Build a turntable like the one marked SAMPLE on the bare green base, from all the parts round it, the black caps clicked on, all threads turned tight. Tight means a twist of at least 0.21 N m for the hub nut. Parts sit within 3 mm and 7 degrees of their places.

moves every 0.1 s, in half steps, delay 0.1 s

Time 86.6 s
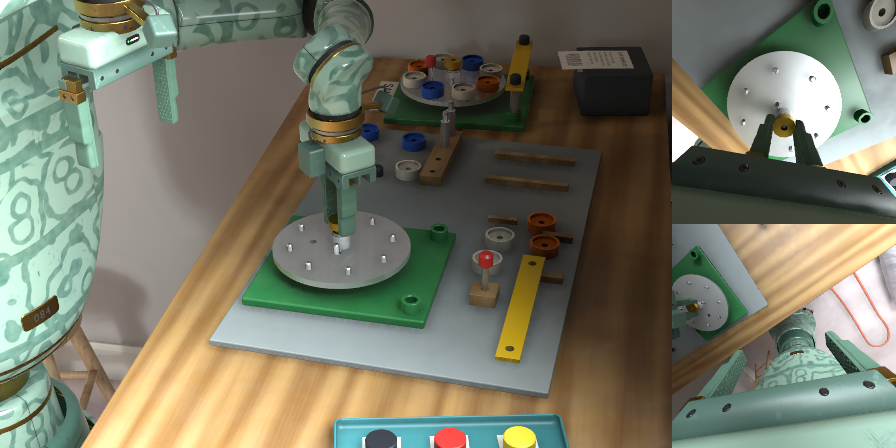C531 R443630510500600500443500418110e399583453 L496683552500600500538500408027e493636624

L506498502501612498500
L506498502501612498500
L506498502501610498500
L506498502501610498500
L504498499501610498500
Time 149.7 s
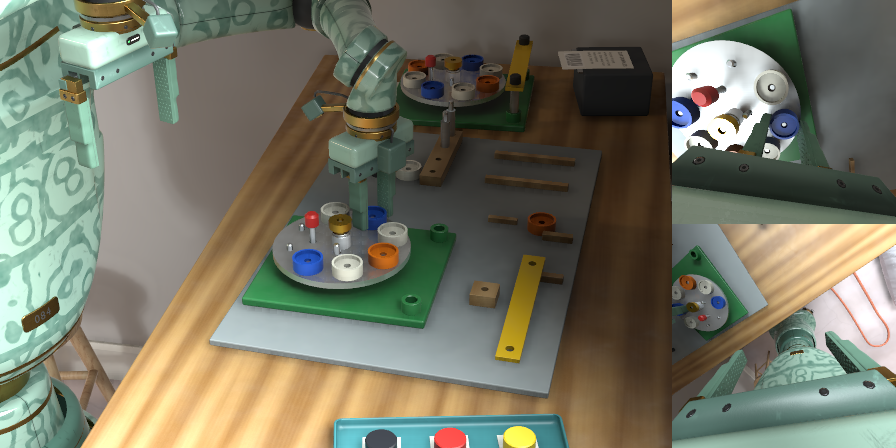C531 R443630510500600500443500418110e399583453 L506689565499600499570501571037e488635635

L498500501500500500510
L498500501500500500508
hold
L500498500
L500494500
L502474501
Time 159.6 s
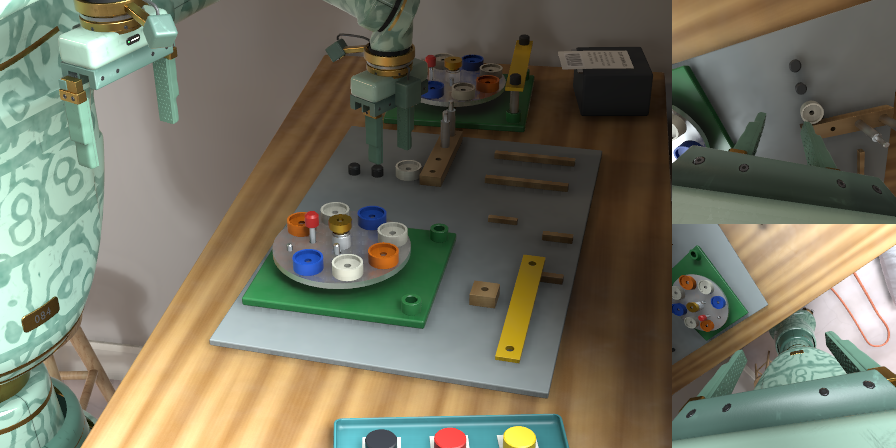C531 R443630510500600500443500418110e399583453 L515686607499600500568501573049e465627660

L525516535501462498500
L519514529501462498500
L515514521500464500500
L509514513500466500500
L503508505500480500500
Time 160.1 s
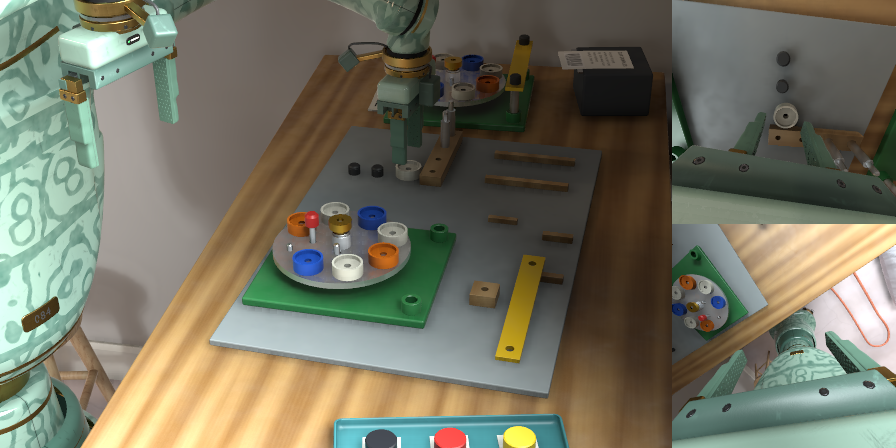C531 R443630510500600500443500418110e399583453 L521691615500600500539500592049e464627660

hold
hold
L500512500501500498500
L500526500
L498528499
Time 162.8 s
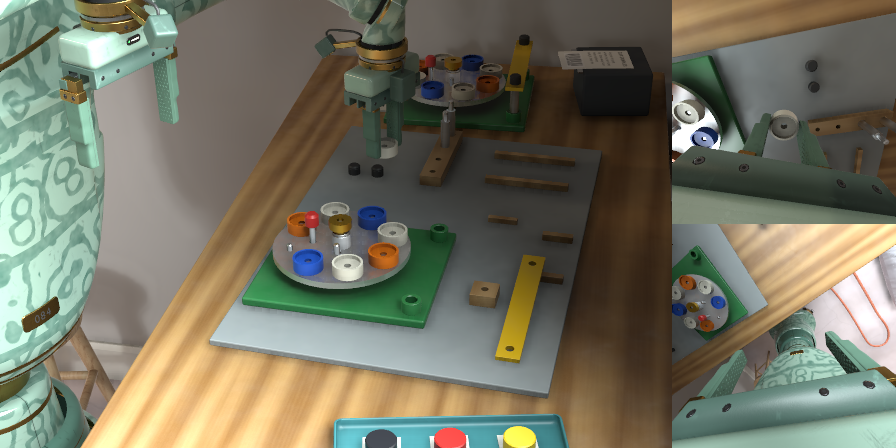C531 R443630510500600500443500418110e399583453 L511680599501600500566500575037e468627658

L463482443499536502500
L463482443500536500500
L463482443500536500500e535506469
L463484443500536500500e536500463
L463484443500538500500
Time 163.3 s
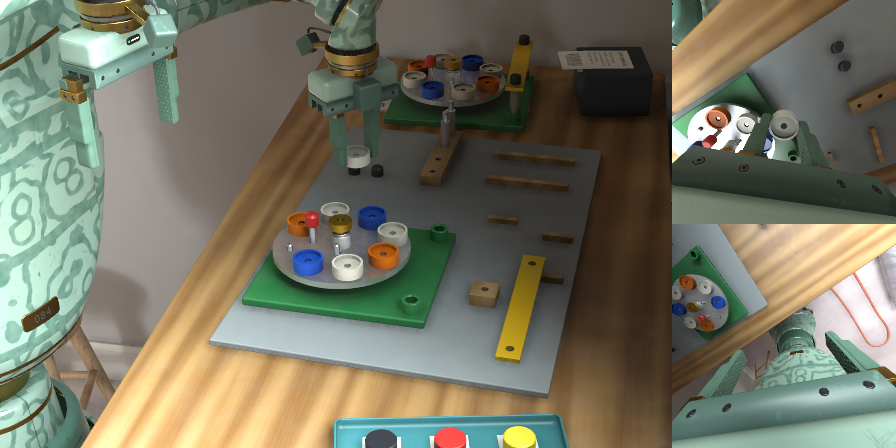C531 R443630510500600500443500418110e399583453 L501676583500600500588500548037e476630651

L463484443500536500500
L463486443499536502500
L461488442499536502500
L461488442500536500500
L464490441500536500500
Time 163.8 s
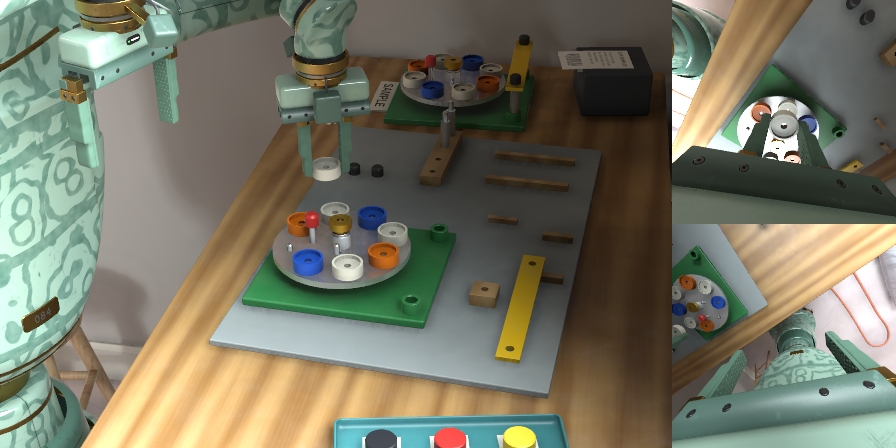C531 R443630510500600500443500418110e399583453 L491672567500600500599500515037e486631638

L464496441499538502500
L463502443498536501500
L466512448498534499500
L477534466500524500500
L490554484500512500500
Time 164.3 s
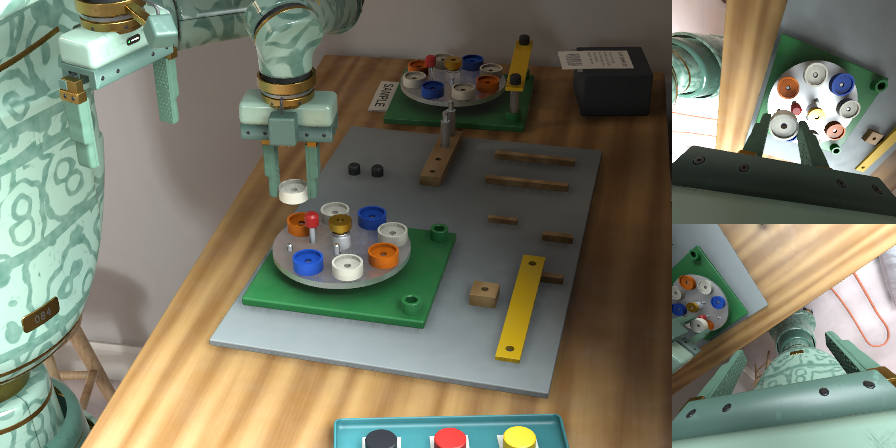C531 R443630510500600500443500418110e399583453 L481672551500600500598500480037e495632621

L497554497
L499542502
L499520502
hold
hold
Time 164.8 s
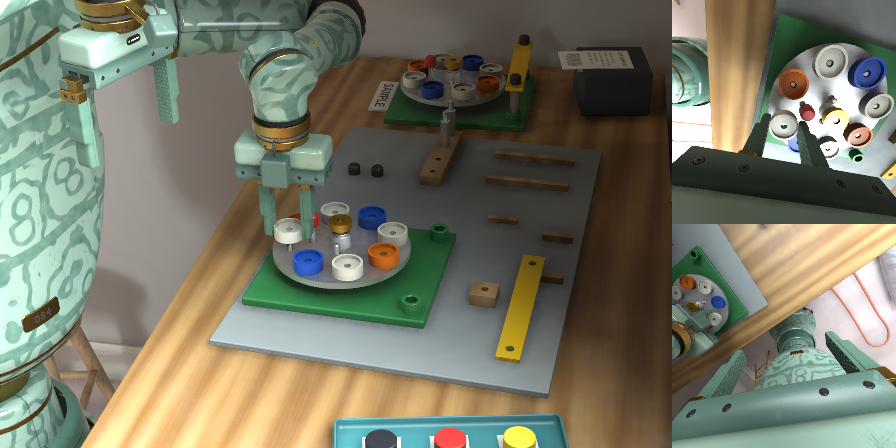C531 R443630510500600500443500418110e399583453 L480684549500600500597500475037e495640620

L499508502
L499516502
L498516501
L498512499
L500510500
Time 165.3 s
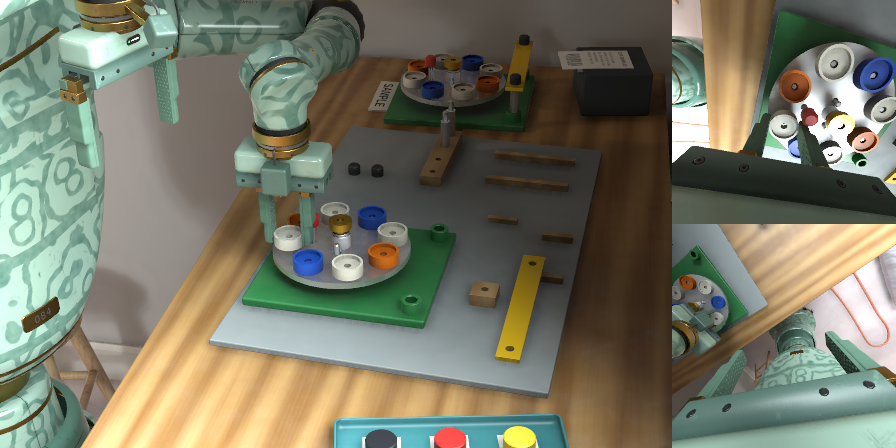C531 R443630510500600500443500418110e399583453 L479687550500600500597500475037e494642620

L500508500
L499506502
L499504502
hold
hold
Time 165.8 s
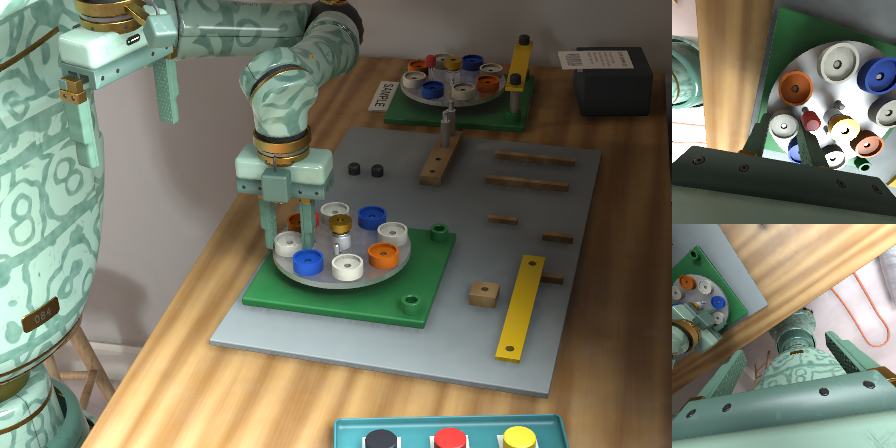C531 R443630510500600500443500418110e399583453 L479689550500600500597500475037e494643621

L500500500500500500510
L500500500500500500508
hold
hold
L498494499
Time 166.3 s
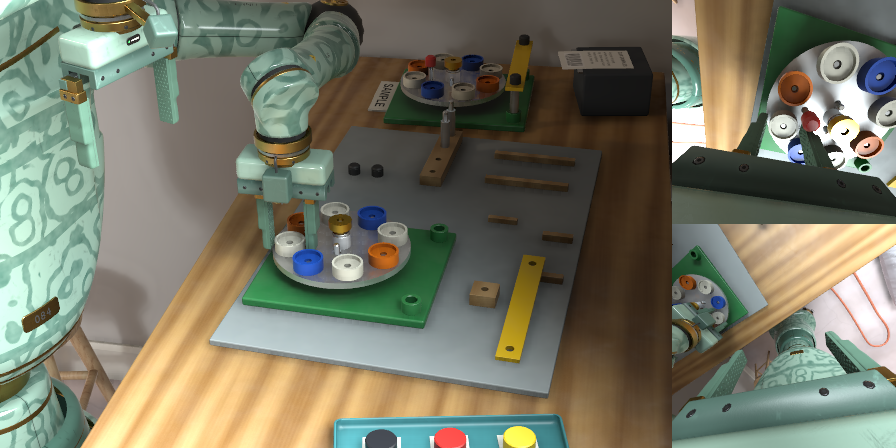C531 R443630510500600500443500418110e399583453 L480689550500600500597500475045e494643621

L498472499
L499446502e506472495
L501422504
L506416514500500500481
L527438544
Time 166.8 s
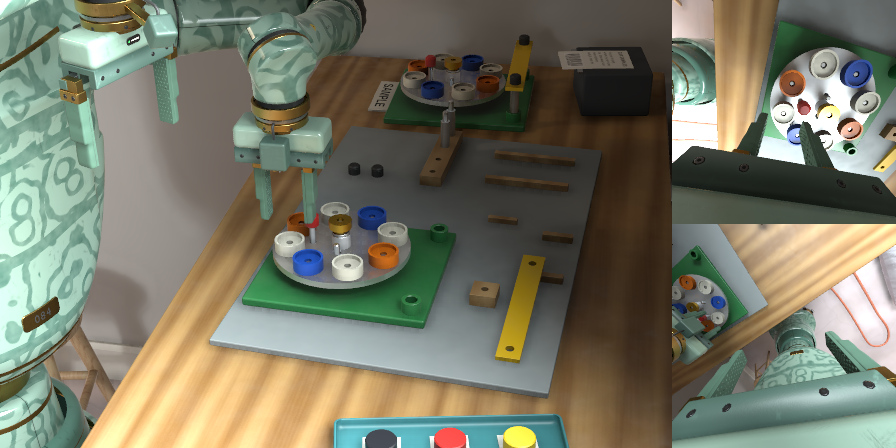C531 R443630510500600500443500418110e399583453 L480676550500600499597500475045e495637620

L547470573
L558488591
L560496593
L558498591
L556498590
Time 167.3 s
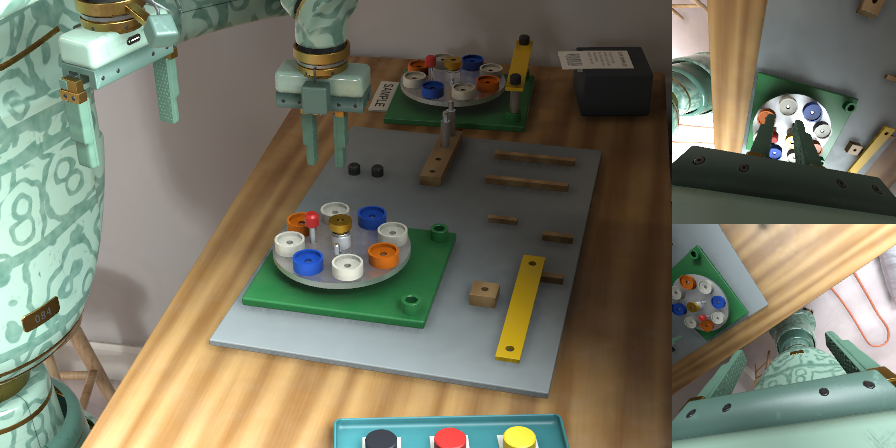C531 R443630510500600500443500418110e399583453 L494669571500600499597500475026e485631640

L558500591
L560502591
L558504591
L558504591
L558504591
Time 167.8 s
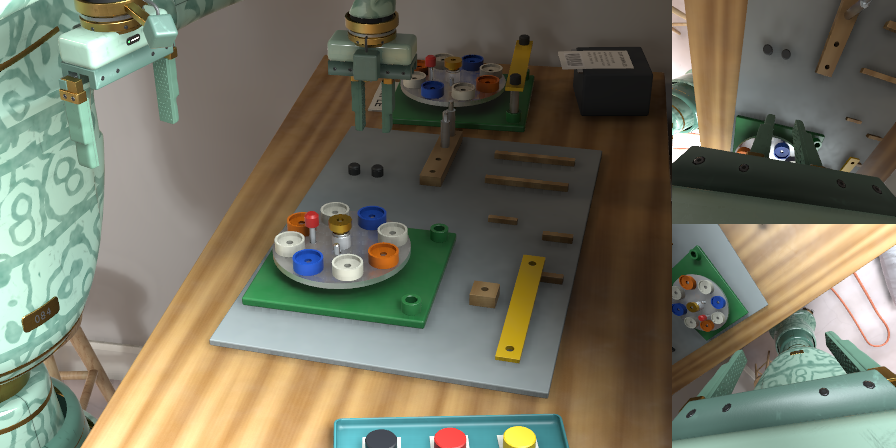C531 R443630510500600500443500418110e399583453 L510670596500600499597500475026e471628655

L559506589
L561508589
L561508589
L560510591
L557512586
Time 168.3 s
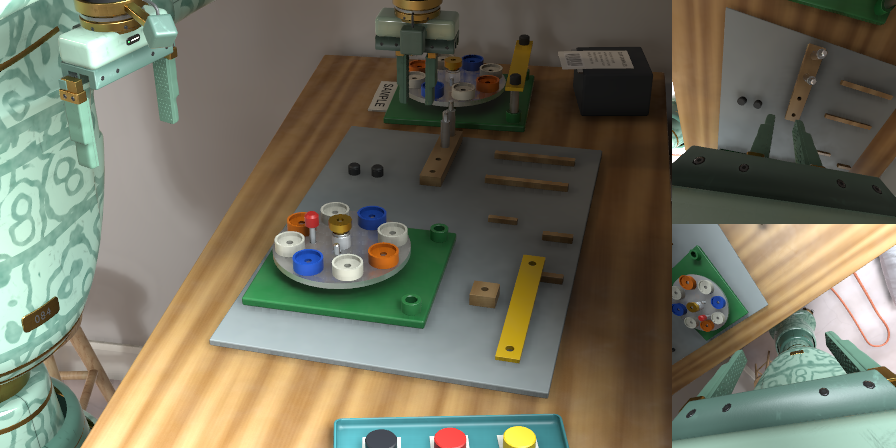C531 R443630510500600500443500418110e399583453 L526671621500600499597500475026e465626660

L552514578
L545516566
L533518550
L522518532
L512512514
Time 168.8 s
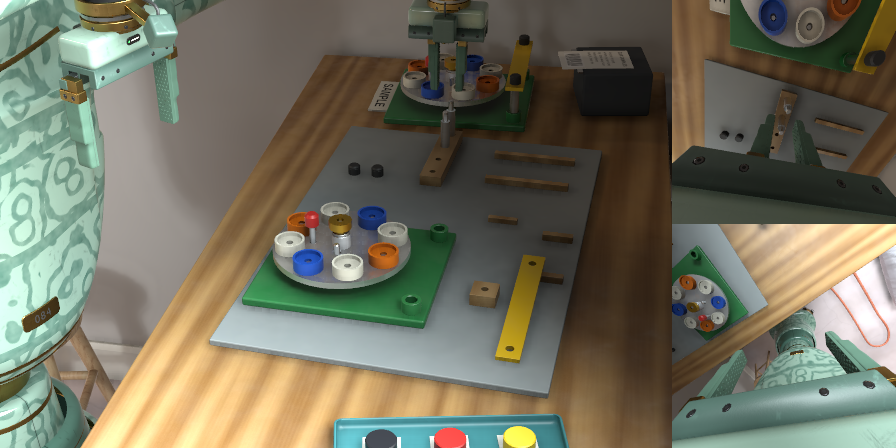C531 R443630510500600500443500418110e399583453 L537676640500600499597500475026e467627658

hold
hold
hold
hold
hold
L498512499
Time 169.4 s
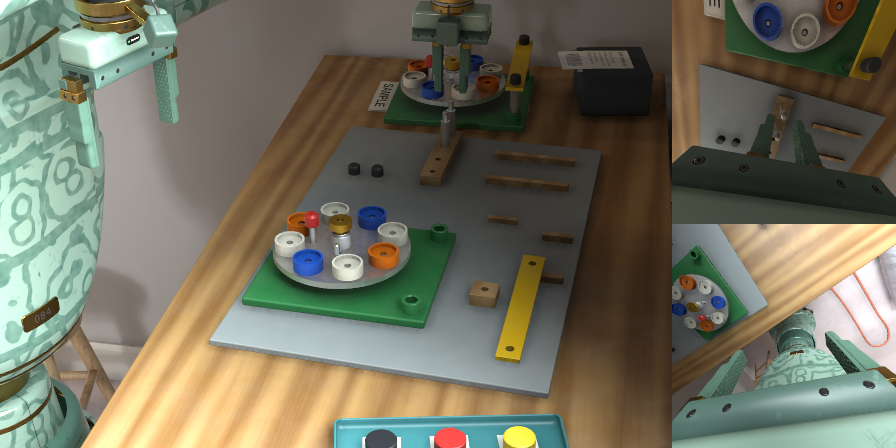C531 R443630510500600500443500418110e399583453 L539677641500600500597500475026e468627658

L499526498
L499536498
L500538500
L499534502
L498526499
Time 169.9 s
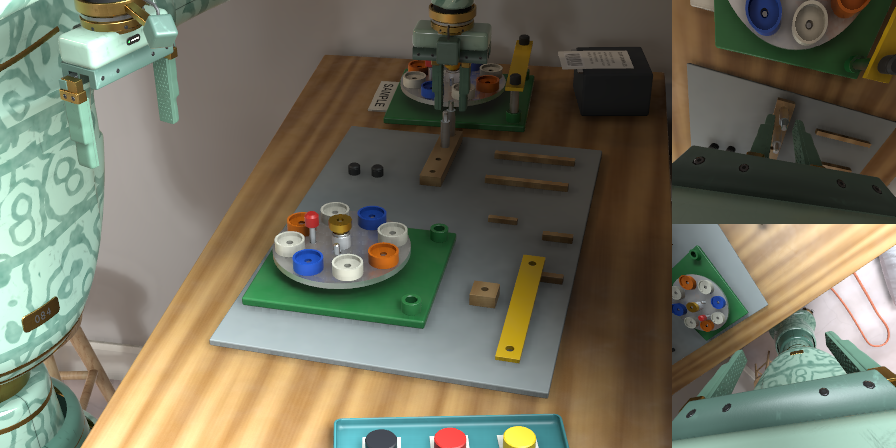C531 R443630510500600500443500418110e399583453 L539685641500600500597500475026e468628658

L498518499
L500510500
hold
hold
L498498499500500500481
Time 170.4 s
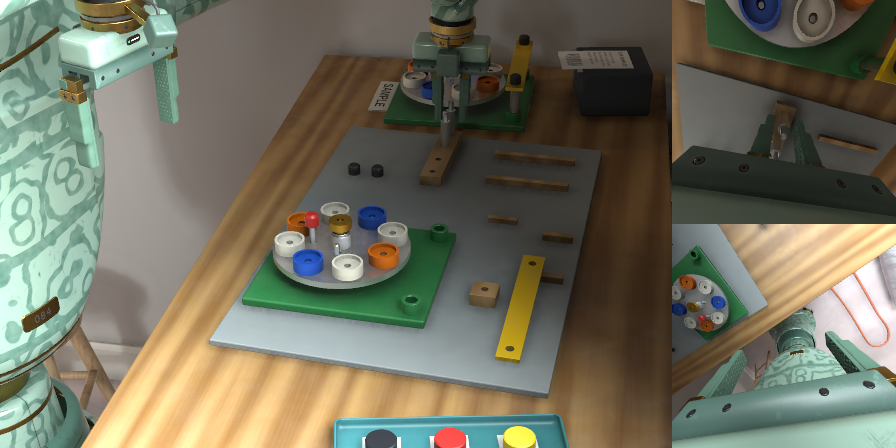C531 R443630510500600500443500418110e399583453 L539689640500600500597500475026e468628658

hold
hold
hold
L499496502
L499478502
L498454499
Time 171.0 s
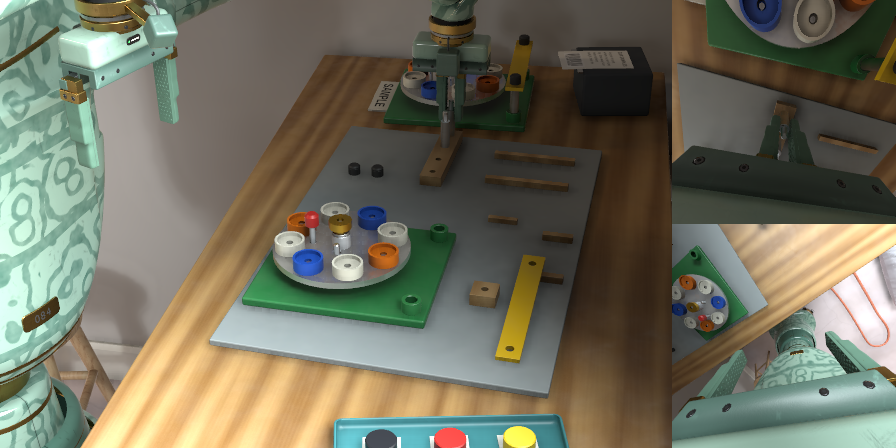C531 R443630510500600500443500418110e399583453 L539688641500600500597500475013e468628658

L498432499
L497418497
L495422475
L490434449
L485458424
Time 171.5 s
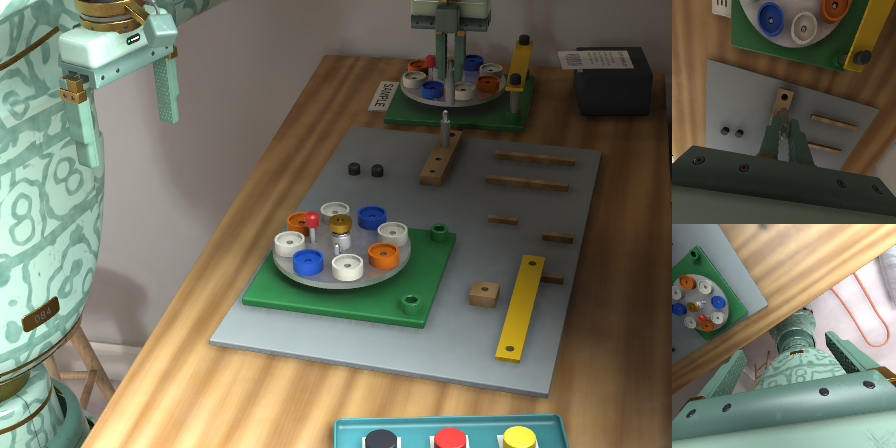C531 R443630510500600500443500418110e399583453 L538669637500600500597500476013e468627657

L480480406
L479492397
L479496396
L479500396e535506469
L479502397e533502466
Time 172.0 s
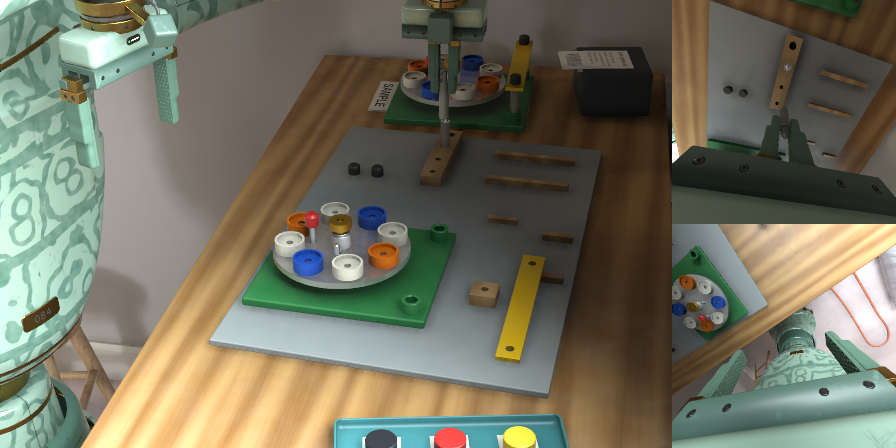C531 R443630510500600500443500418110e399583453 L533665611500600500597500475013e475629652

L479502397
L480506400
L480508400
L480506400
L481506398
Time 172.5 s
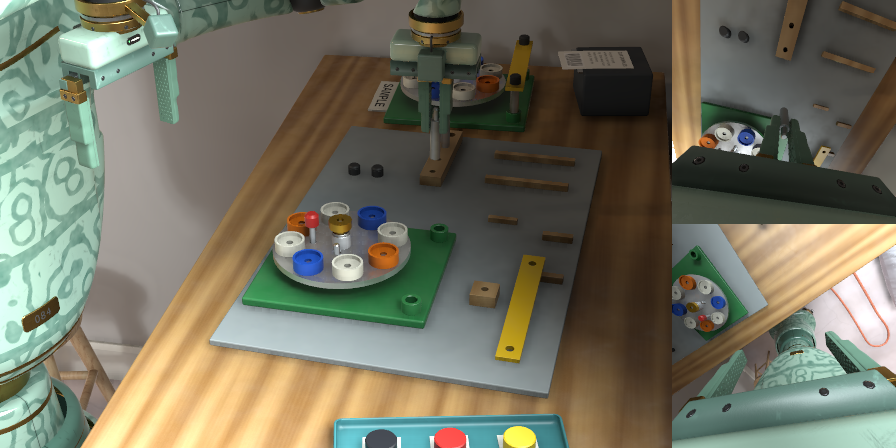C531 R443630510500600500443500418110e399583453 L528667583500600500597500475013e485631640

L480508400
L479510397
L479512397
L480512400
L480512400
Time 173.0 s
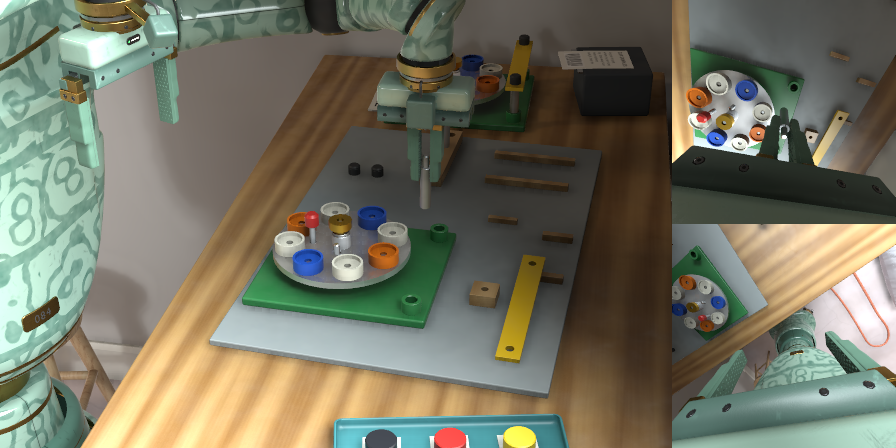C531 R443630510500600500443500418110e399583453 L522670554500600500597500475013e495633621

L480514402
L481516404
L482518415
L486522429
L491526453
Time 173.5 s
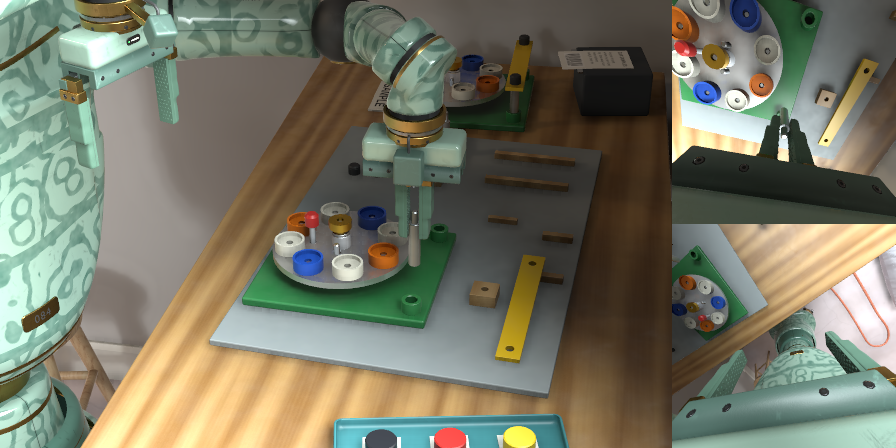C531 R443630510500600500443500418110e399583453 L517675529500600500597500475013e499634599

L495526475e497528476
L498516491e498520491
hold
hold
hold
L498506499
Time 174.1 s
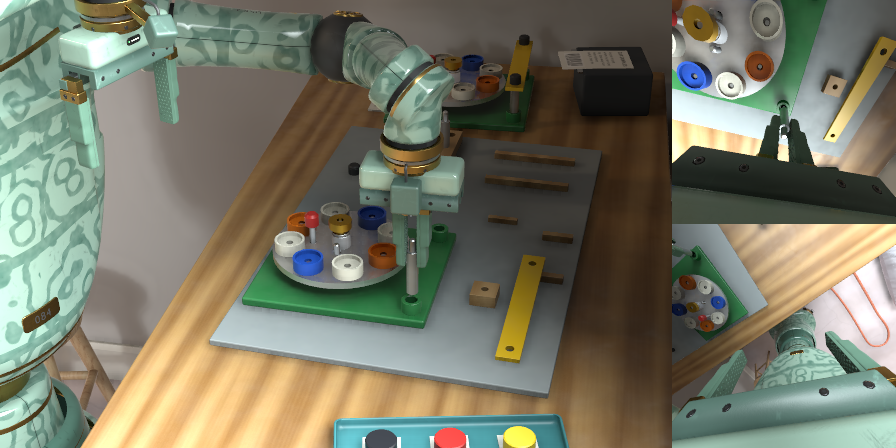C531 R443630510500600500443500418110e399583453 L517679524500600500597500475013e499638593

L498514499
L498516499
L498514501
L498514501
L500518500
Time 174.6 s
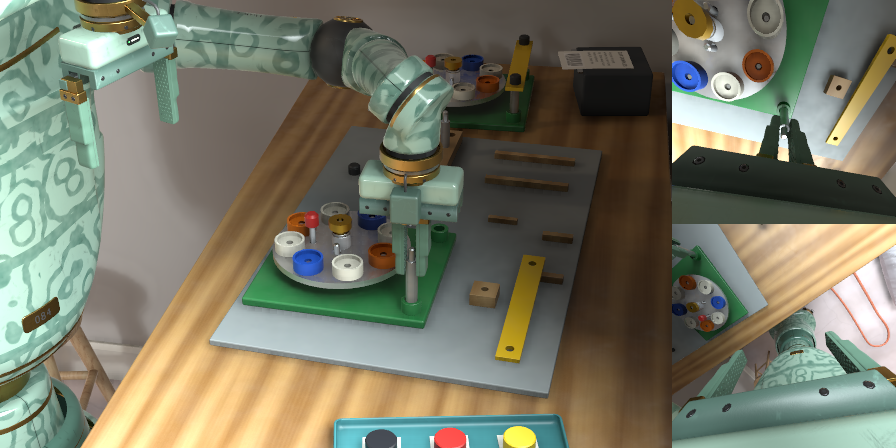C531 R443630510500600500443500418110e399583453 L516683524500600500597500475013e499640593

L500514500
L500508500
hold
hold
hold
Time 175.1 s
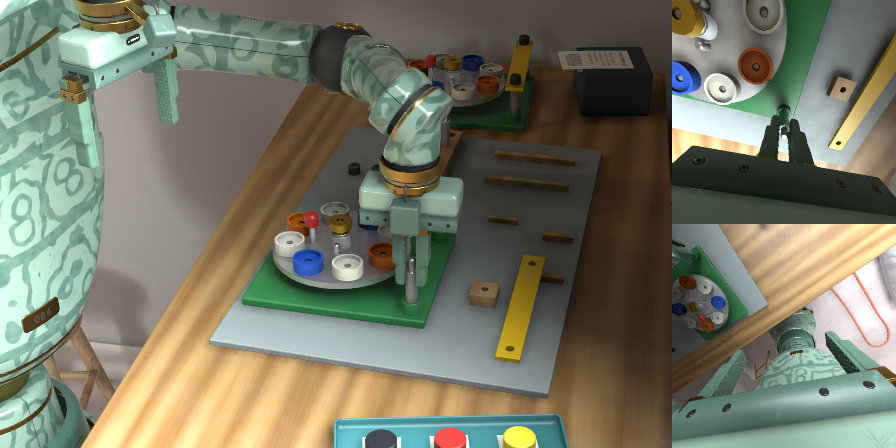C531 R443630510500600500443500418110e399583453 L516686524500600500597500475013e498642593

L500500500499500498510
L500500500499500498508
hold
hold
L498484501
L498460501
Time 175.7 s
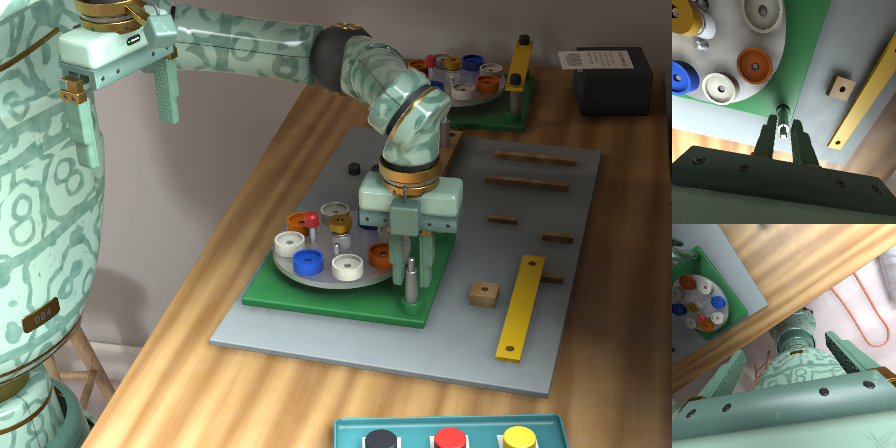C531 R443630510500600500443500418110e399583453 L517686523501600499597499475021e498643593

L500438508
L502426521
L507438546499500502505
L514464579
L518484599
